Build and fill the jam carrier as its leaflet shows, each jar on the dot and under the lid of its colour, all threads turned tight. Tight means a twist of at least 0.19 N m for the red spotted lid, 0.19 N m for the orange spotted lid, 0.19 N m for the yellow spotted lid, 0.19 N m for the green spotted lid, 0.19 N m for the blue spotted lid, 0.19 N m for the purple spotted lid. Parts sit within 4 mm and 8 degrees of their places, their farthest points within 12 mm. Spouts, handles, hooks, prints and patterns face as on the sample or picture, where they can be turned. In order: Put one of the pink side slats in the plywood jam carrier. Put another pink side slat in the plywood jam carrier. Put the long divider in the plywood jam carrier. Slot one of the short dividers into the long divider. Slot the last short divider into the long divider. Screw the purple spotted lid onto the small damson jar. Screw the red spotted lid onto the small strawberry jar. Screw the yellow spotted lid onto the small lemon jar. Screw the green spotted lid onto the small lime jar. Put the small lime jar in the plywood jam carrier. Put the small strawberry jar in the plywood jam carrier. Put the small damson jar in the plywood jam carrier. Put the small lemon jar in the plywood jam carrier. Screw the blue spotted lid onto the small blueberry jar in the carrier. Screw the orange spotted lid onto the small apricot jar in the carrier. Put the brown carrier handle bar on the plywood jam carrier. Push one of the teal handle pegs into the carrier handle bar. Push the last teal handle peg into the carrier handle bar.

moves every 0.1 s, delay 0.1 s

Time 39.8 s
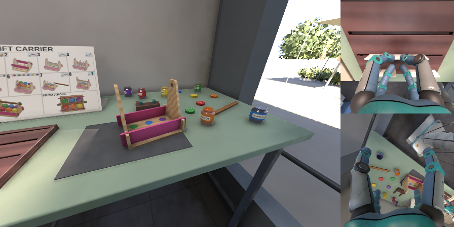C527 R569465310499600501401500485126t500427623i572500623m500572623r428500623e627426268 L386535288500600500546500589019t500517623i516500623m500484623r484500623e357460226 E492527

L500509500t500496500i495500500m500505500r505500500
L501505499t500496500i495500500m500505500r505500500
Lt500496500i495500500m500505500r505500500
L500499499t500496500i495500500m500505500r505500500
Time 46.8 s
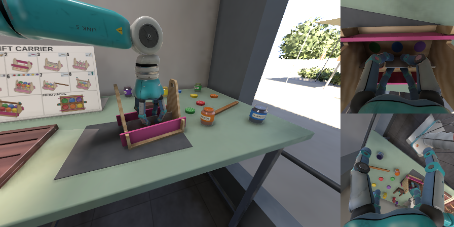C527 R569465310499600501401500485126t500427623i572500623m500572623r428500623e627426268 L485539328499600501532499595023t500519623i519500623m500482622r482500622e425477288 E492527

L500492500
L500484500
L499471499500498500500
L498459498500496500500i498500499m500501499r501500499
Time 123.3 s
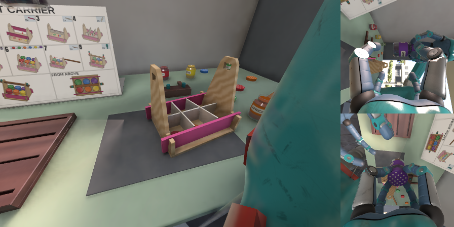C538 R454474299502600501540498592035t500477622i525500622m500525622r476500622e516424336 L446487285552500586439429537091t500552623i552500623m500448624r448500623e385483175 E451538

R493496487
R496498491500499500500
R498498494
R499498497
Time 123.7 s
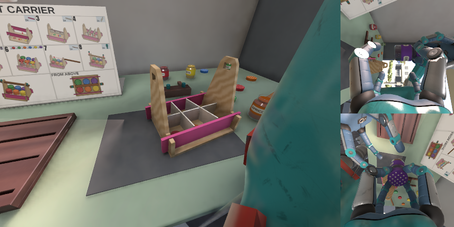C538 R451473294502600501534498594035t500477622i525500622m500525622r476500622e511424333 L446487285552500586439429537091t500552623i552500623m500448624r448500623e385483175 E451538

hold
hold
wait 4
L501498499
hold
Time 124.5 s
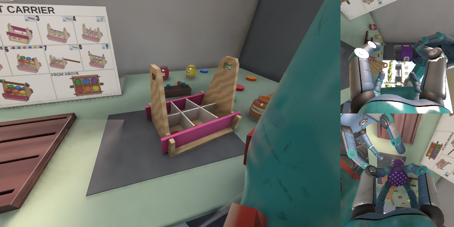C538 R451473294502600501534498594035t500477622i525500622m500525622r476500622e510424332 L446487285552500586439429537091t500552623i552500623m500448624r448500623e385483175 E451538

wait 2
R500498498
R499497496
R497496492
R496495489501500500500
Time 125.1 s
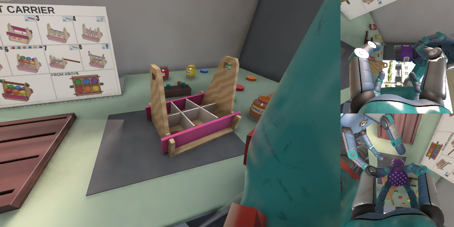C538 R451473293502600501534498594035t500477622i525500622m500525622r476500622e510424332 L446487285552500586439429537091t500552623i552500623m500448624r448500623e384483175 E451538

R494495487
R493496486
R493498486
R494498487 Lt500494500i496500500m500503500r504500500
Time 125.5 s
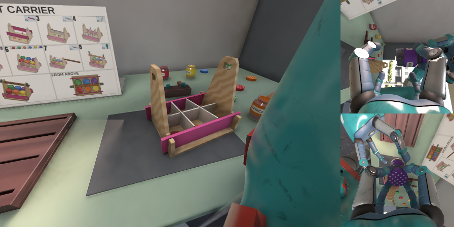C538 R448472288502600502534497594035t500477622i525500622m500525622r476500622e506423328 L446487285552500586439429537091t500552623i552500623m500448624r448500623e384483175 E451538

R496498491 Lt500487500i488500500m500511500r511500500
R498498494 Li488500500r511500500
R499498497 Lt500492500i488500500m500511500r512500500
Lt500489500i488500500m500512500r512500500
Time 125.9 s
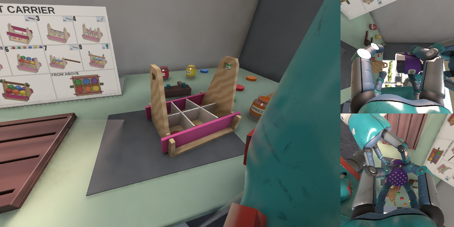C538 R446472284502600502534497594035t500477622i525500622m500525622r476500622e503423325 L446487285552500586439429537073t500542623i543500623m500455624r456500623e384483175 E451538

Lt500501500i488500500m500512500r512500500
Lt500494498i492500498m500509498r509500498
Lt500479492i475500489m500526489r528500488
Lt500465484i463500476m500538476r543500475
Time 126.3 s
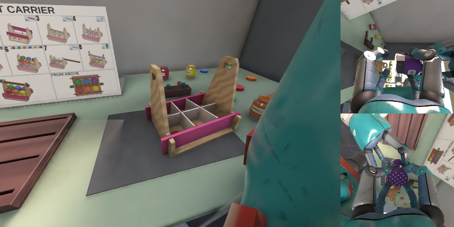C538 R446472284502600502534497594035t500477622i525500622m500525622r476500622e503423325 L446487285552500586439429537058t500539623i530500623m500468623r464500624e384483175 E451538

Lt500463482i465500476m500535476r546500471
L501499499i480500488m500519489
Li483500490m500515491
R501498500500501500500 Lr546501471
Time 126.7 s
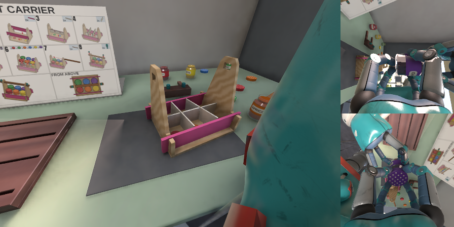C538 R446472284502600502534498594035t500477622i525500622m500525622r476500622e503423325 L446487285552500586439430537033t500536622i511500614m500489614r466500622e384483175 E451538

R501498500501508500500
R501498500501517500500
R501498500500530500500e504491496 Li483501489m499515490r546501471
R501498501500542500500 Li483501489m499515490r546501471
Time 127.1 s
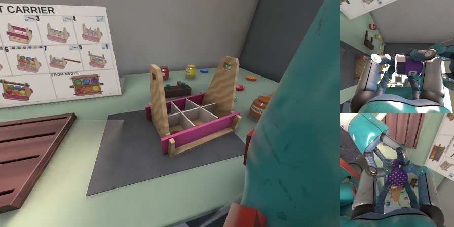C538 R446472284502600502545498589035t500477622i525500622m500525622r476500622e503422325 L446487285552501586439430537033t500536622i511500615m500489615r466500622e384482175 E451538

R501498501501549500500 Li483502489m499515490r546502471
R501498501501551500500 Li483502488m499515490r546502470
R502498501500552500500 L500498499501500500500i483502488m498515490r546502471
R502498500500551500500e507485493 Li483502488m498515490r546502470
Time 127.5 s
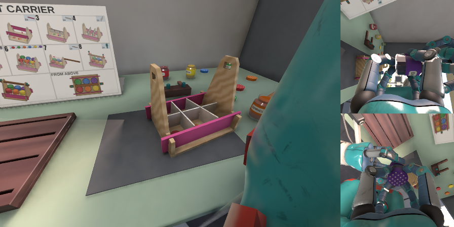C538 R446471284503600500592498540035t500477622i525500622m500525622r476500622e505417323 L446487285552501586439430537034t500536622i511500615m500489615r466500622e384482175 E451538

R502498500501551500500 Li483502488m498515490r546502470
R502498500501551500500 Li483503488m498515490r546503470
R502498500500552500500t500532479i457500465m501455465r542500467 Li483503488m498515490r546503470
R502498500500552500500 L500499499i483503488m498515490r546503470
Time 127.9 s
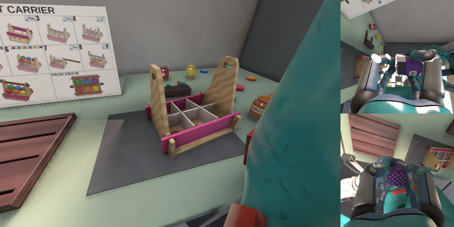C538 R446472284501600498594498465035t500477622i525500622m500525622r476500622e508411320 L446487285552501585440429537033t500536622i511500615m500489615r466500622e384482175 E451538

R502498499500552500500 Li483503488m497515490r546503470
R502498499500550500500e507484486 Li483503488m497515490r546503470
R502497499501546501500 Lt500464482i483503488m497515490r546503469
R502497499501542501500 Li483504489m497515491r546503470
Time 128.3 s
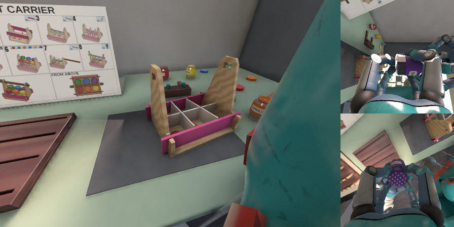C538 R446472284500600497543497410035t500477622i524500622m500525622r476500622e511405315 L446487285552501585440429537033t500536622i511500615m500489615r466500622e384482175 E451538

R501498499500536500500 Li484504489m497514491r546504470
R501498500500532500500 Li484504489m497514491r546504469
R501497500500530501500 Li484504489m497514491r546504470
R502497499500527501500 Li484504489m497514491r546504469
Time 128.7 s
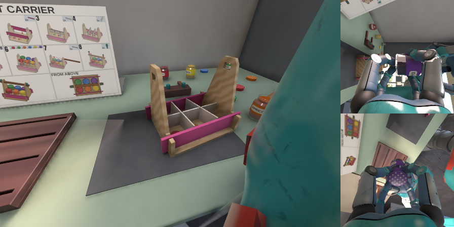C538 R446472284498600498488498401035t500477622i524500622m500526622r476500622e512401309 L446487285552500585440429537033t500536622i511500615m500489615r466500622e384482175 E451538

R501497499500521500500 Li484504489m496514491r546504469
R501497499500514500500 Li484504489m496514491r546504469
Lt500463481i484504489m496514491r546504469
R501497500 Li485505489m496514491r546504469
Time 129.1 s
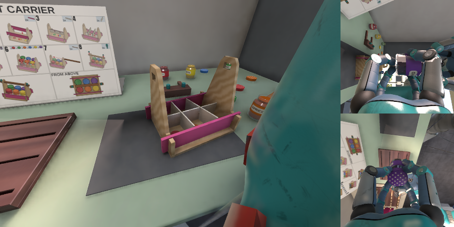C538 R446472284498600499458498409035t500477622i524500622m500526622r476500622e513398306 L446486285552500585440429537033t500536622i511500615m500489615r466500622e385483175 E451538

R501497500500501501500 Li485505489m496513491r546504469
Lt500464482i485505489m496513492r546504469
Li485505490m496513492r546504469
Lt500471488i488502492m498510494r539504479
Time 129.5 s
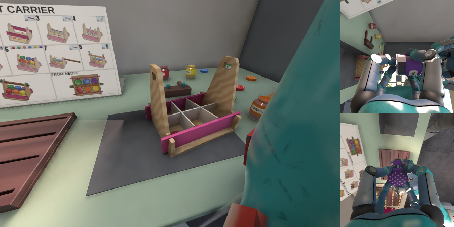C538 R446472284497600498457497410035t500477622i524500622m500526622r476500622e513398306 L446486285553500585440429537033t500536622i511500615m500489615r466500622e385483175 E451538

R500498500500499500500 Lt500489497i496501498m499504498r515502496
R500498500500498500500 Lt500501500i501500500m500499500r500500501
R501497499500497500500 Lt500502500i502500500m500498500r499500500
R501497499501496500500 Lt500502500i503500501m500496501r498500500
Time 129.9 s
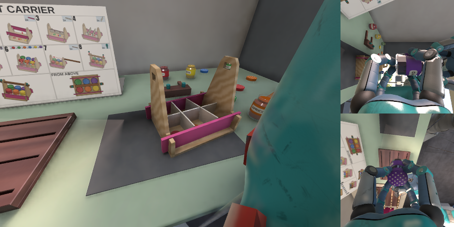C538 R446472284498600498459497409035t500477622i524500622m500525622r476500622e513399307 L446487285552500585440429537037t500539622i512500615m500489615r464500623e385483175 E451538

R501498499501497500500 Lt500502500i504500501m500495501r497500500
R501498499500498500500 Lt500511500i525500506m500475506r489500500
R501498499500498500500 Lt500519500i534500507m500467507r483500500
R502499500500498500500 Lt500513500i531500505m500470505r488500500
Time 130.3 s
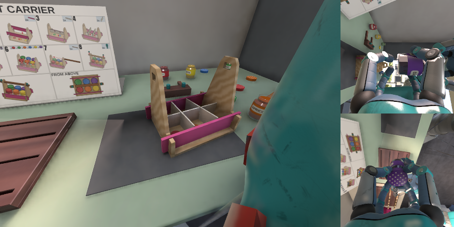C538 R446471284498600499464498407035t500477622i525500622m500525622r476500622e513399307 L446487285552500586439429537059t500547623i525500620m500475619r457500623e385483175 E451538

R505499505 Lt500503500i520500502m500481502
R508498511 Lt500496500i510500500m500490501
R512500518500499500500
R516504523500495500500 Lm500497500
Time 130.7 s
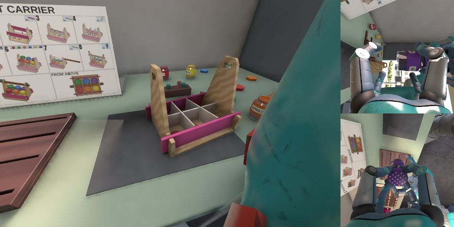C538 R448471287498600499465498406035t500477622i525500622m500525622r476500622e515399309 L446487284552500586439429537090t500554623i550500623m500450623r448500623e385483175 E451538

R519515527500485500500
R522527530500473500500 Li501500500
R525536532500461500500
R526541533500452500500
